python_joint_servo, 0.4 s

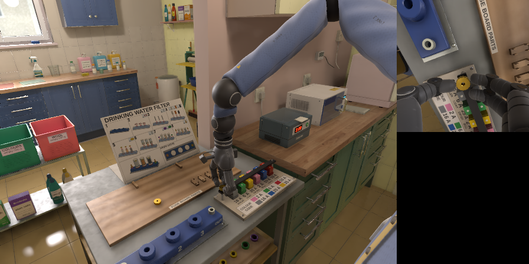R joints 123 29 -134 123 -54 10 -164, 633 -159 53, 0 -1 -100, 94 -34 0, 24, tips 0 -24 158, 15 23 161, -15 22 161. Torso joints 676. Base. Camera 107 310 596, 75 -52 -41, -59 -81 -4
arm.servo_j([2.142, 0.511, -2.343, 2.152, -0.936, 0.174, -2.861])
arm.gripper.move(0.024)
arm.move_thumb(0.000, -0.024, 0.158)
arm.move_index(0.015, 0.023, 0.161)
arm.move_middle(-0.015, 0.022, 0.161)
torso.move(0.676)
base.move(0.000, 0.000, 0.000)

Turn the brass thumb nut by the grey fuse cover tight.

arm.servo_j([2.135, 0.515, -2.333, 2.150, -0.946, 0.174, -2.853])
arm.gripper.move(0.014)
arm.move_thumb(0.000, -0.019, 0.158)
arm.move_index(0.015, 0.017, 0.160)
arm.move_middle(-0.015, 0.016, 0.160)
